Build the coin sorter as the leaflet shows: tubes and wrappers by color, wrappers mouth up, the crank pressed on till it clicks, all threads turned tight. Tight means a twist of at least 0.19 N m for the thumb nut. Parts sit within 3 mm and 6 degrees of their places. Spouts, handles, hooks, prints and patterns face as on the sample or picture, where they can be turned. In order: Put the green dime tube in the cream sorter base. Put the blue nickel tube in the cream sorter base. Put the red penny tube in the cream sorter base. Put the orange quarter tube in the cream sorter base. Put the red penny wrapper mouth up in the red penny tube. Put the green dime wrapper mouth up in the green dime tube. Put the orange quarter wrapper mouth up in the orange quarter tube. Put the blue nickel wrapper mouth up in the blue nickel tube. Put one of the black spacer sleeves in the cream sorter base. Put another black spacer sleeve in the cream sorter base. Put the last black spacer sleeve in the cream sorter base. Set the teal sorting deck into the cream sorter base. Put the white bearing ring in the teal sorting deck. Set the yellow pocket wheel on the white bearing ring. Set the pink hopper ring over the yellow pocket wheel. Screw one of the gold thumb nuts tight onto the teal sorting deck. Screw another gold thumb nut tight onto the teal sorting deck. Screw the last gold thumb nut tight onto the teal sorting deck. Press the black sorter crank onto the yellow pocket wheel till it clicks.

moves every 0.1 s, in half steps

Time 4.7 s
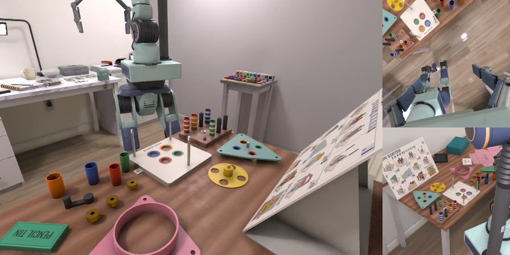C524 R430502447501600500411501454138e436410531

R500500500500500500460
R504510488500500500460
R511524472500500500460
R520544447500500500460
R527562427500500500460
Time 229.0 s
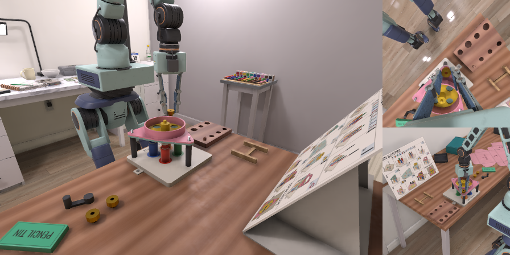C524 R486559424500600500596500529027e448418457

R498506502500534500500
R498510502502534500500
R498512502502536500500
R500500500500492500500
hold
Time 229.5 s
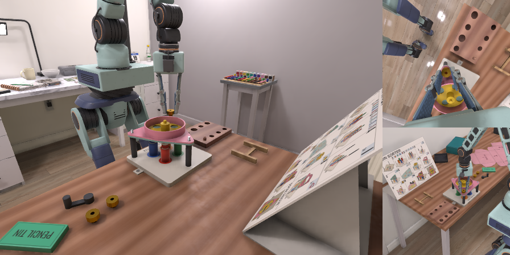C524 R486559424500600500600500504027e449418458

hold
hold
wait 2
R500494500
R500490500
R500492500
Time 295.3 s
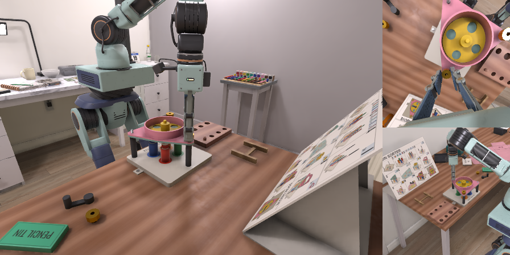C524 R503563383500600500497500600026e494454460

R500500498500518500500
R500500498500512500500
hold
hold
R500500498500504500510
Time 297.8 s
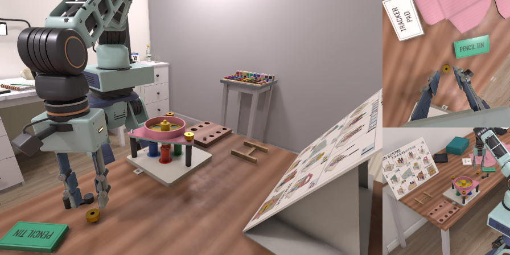C524 R453579333500600501400500498043e460469409

R498516498498498500500
hold
hold
R502500500
R502502500
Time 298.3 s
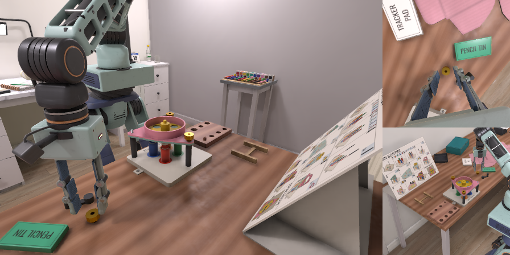C524 R453581332500600500400500497043e459470409

R502514502
R504526506
R502528504
R502518500
R500510500
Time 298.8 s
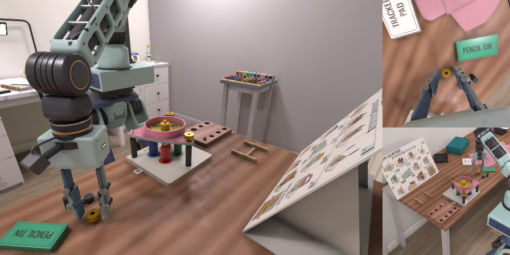C524 R453586333500600500400500497043e460472408

hold
hold
R498500500500498500479
hold
hold
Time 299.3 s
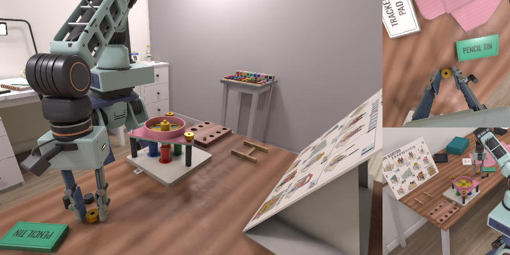C524 R453587333500600500400500497029e460473408

hold
hold
hold
R500498500500500500493
R500498500500500500504
hold
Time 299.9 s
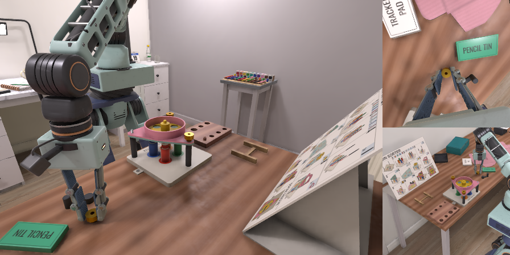C524 R453586333500600500400500497027e460472408

hold
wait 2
R500474500
R502446502500494500500
R503418516500470500500e505440530
R505408536500444500500
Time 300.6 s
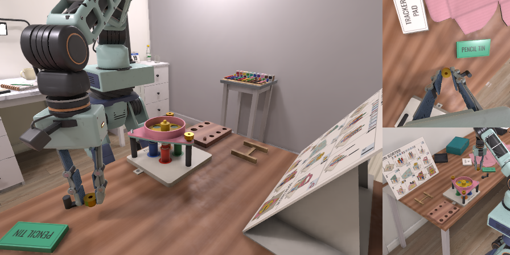C524 R453574335500600499402500482027e460465411

R508418548500424500500
R510440554502414502500
R510460556502410502500
R510468556502408500500
R508474556502410500500e481450535
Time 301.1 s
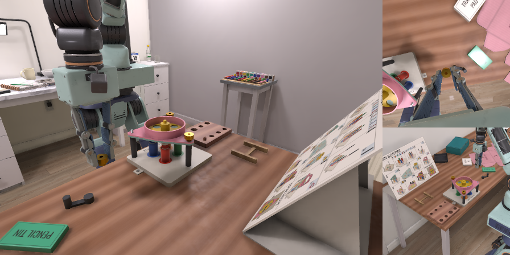C524 R455560350500600499445500416027e456444423

R508480556502410500500e481454535
R510484558502408500500
R508484556500408500500
R510484556500410500500
R510484558502410500500
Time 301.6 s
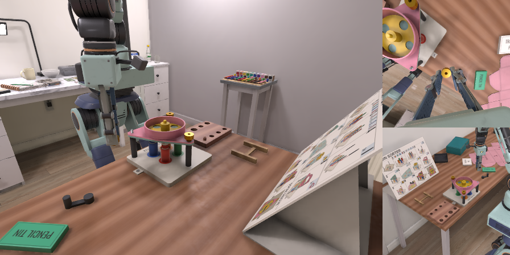C524 R457556366500600499527499404027e449432432

R510484556502408500500
R508486556502410500500
R508488556500410500500
R510490556500410500500e479474533
R510492556500410500500e483478531
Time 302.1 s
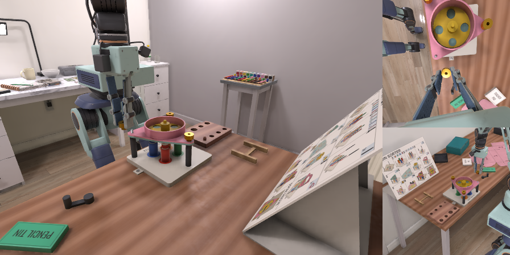C524 R459553381500600499590500457027e441424441

R510496556502412500500
R506504550502418500500
R506512544502430500500
R505520528500454500500
R503524514500476500500e491504486
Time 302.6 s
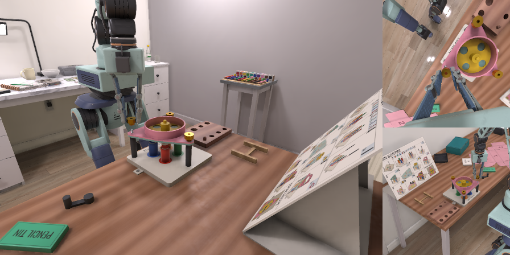C524 R461555392500600499599500514027e437421445

R502516504
hold
R500498500500500498500
hold
R500500500
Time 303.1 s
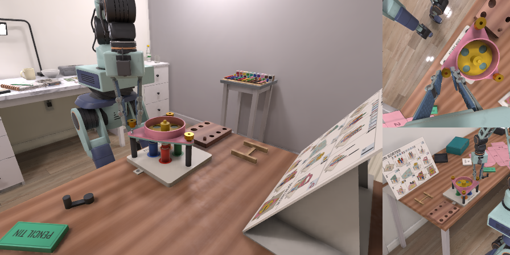C524 R461558392501600500598499518027e435421443

hold
R498504500
R496506500498502502500e494502496
R496508500498514502500e492502494
R496506502500528500500e500502496
R498504502500534498500
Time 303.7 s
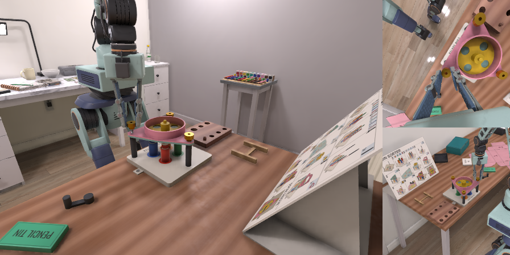C524 R460559392500600499600500508027e435422442

R500504502500534500500
R500504502500534500500
R500504500500534500500
R500504500500534500500
R500506500500534500500
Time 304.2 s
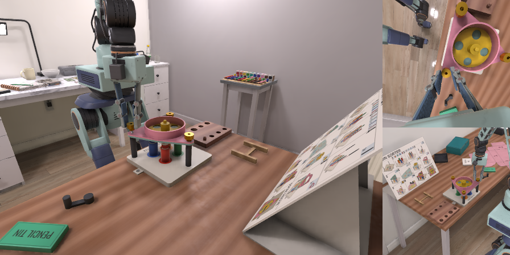C524 R460560393500600499598500479027e437422443

R500508500500534502500
R500508500500532502500
R500504500500520500500
R500502498
hold
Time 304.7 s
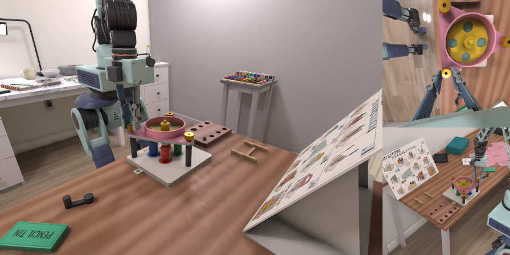C524 R460562393499600499589500455027e440423442

hold
R500502498500534500500
R500502498500570500500
R500502500500590500500
R500502500500602500500
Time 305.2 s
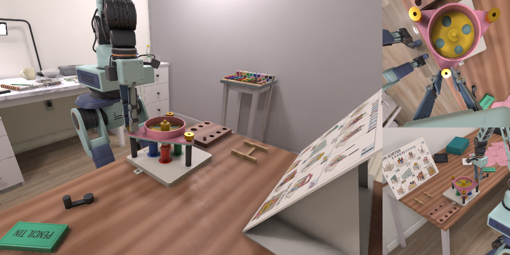C524 R460562393499600500562500422027e442423443

R500502500500606500500
R500502500500608502500
R498502500500610502500
R498502500500608500500
R498502500500608500500e534508511
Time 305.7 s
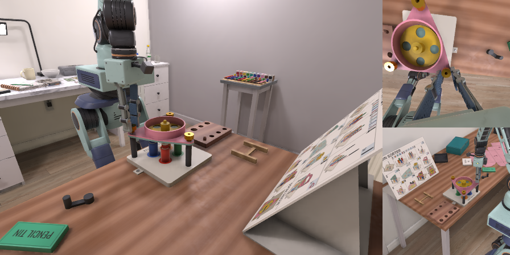C524 R460562393500600501458501409027e449424446

R498502500500610502500
R498502500500608502500
R498502500500610500500
R498502500498610502500
R498502498498608502500
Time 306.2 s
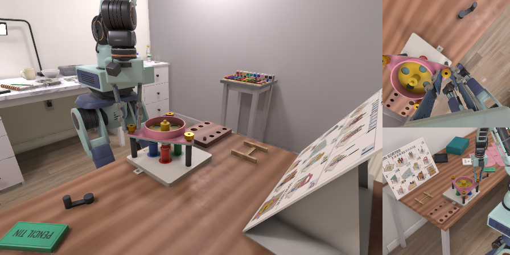C524 R460562393500600501402501478027e458426450

R496502498500608500500
R496502498500608502500e541516516
R496502498498608502500
R496502498498610502500
R496502498498610502500
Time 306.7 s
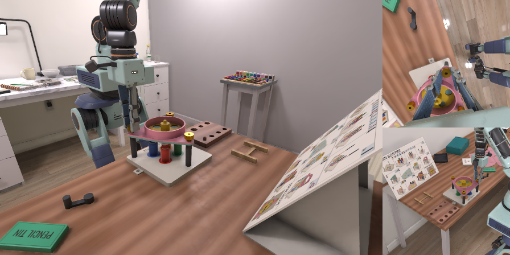C524 R461562393502600501438501578027e467430453

R496502498498608502500
R496500498498608502500e547528518
R496500498498610502500
R496500498498610502500
R494500498498604502500
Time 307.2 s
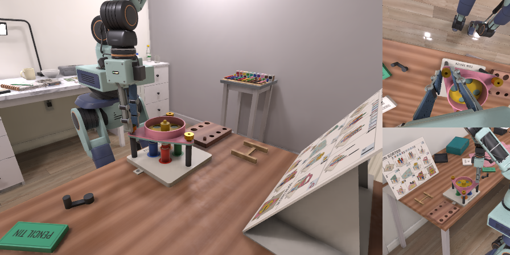C524 R461562393502600500533500594027e478436458

R494500498498592502500
R494500498498574502500
R494500498498544502500e524522509
hold
hold
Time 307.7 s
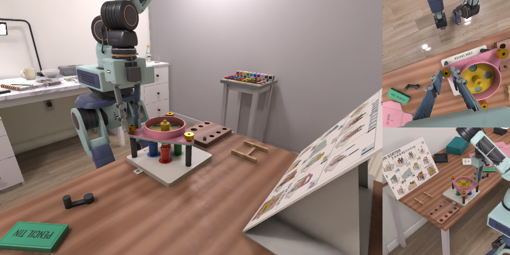C524 R461562393501600499571499571027e484442461

R500500500500500500500
hold
hold
hold
R496500498500464502510
R494502498500428504507
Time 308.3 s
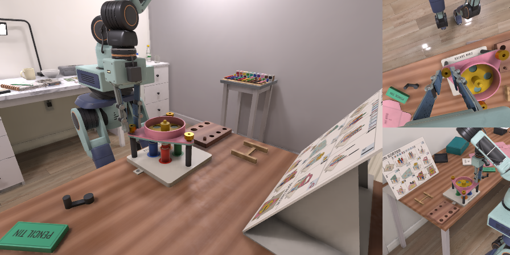C524 R461562393501600499564500577030e484441460

R496500500500406502500
R500500500502394502500
R500500500502390502500e463474484
R500500500502388500500
R500500502502390500500
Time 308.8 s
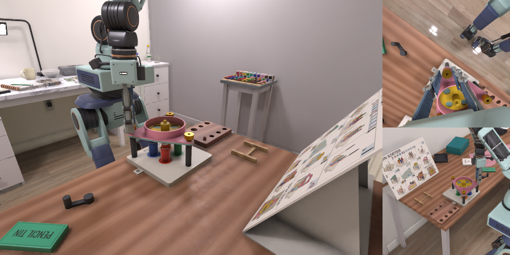C524 R460562393500600500473500596034e474433456

R500500500502390500500e463478486
R500500500502388500500
R500500500502390500500
R500500500500390500500
R502500500500390500500
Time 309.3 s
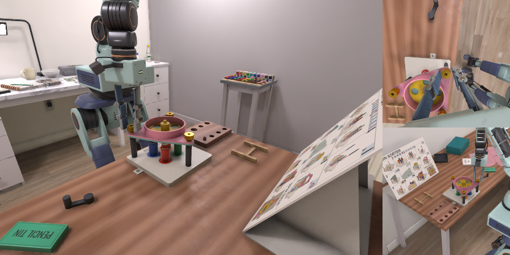C524 R460562393500600500403500526034e463428452

R502500502502390500500e467488487
R500500500502390500500
R500500500502390500500
R500500500500388500500
R502500500500390498500
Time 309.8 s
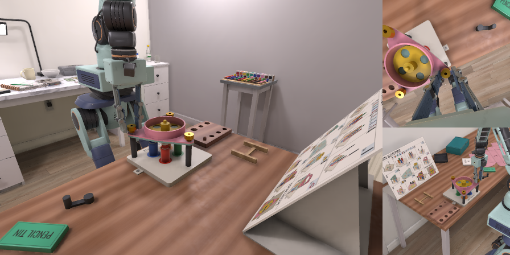C524 R460562393500600500428499430034e453425448

R500500502502390500500e472494489
R500500500502388500500
R502500500500390500500
R500498500500390498500
R500500502500390498500
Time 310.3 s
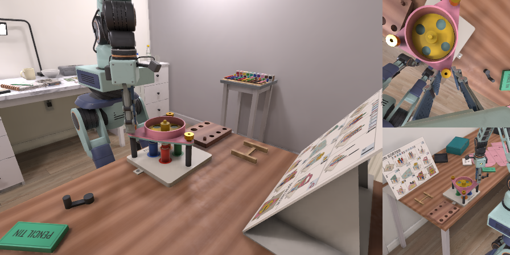C524 R460562393500600500524500403034e445423444

R500500500500390500500
R502500500500390500500e480498489
R502500500500390500500
R500500500500392500500
R500500500500406500500
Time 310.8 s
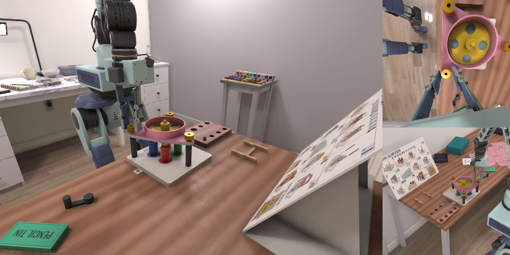C524 R460562393500600500595500470034e438423441

R500500500500426498488
R500500500500462500500
R500500500500500500500
R502500500500540500500
R502500500500570500500
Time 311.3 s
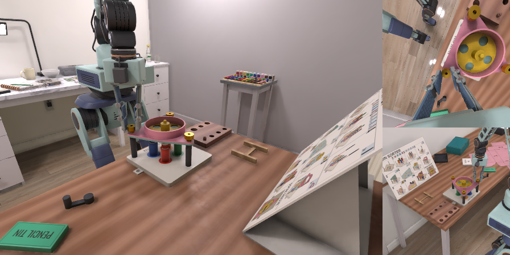C524 R460562393500600500600500491027e436423440

R502500500500592500493
R500500500500606500504
R500500500500612500500
R500500500500612500500e535502513
R500500500500608500500
